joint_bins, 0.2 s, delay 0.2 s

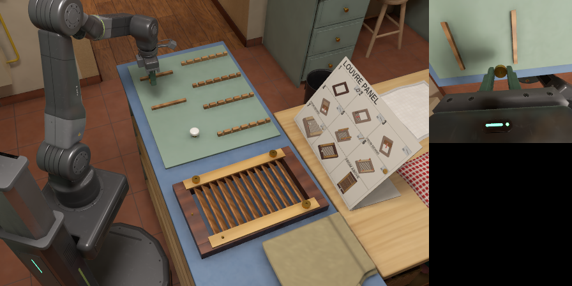R joints 6 28 90 0 62 50, 505 -114 997, 1 0 -100, -84 -55 -1, 25. Torso joints 451. Base. Camera -555 -634 2001, 62 16 -76, 26 -97 0

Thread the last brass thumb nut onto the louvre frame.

147 119 142 128 123 77 0 128 128 128 128
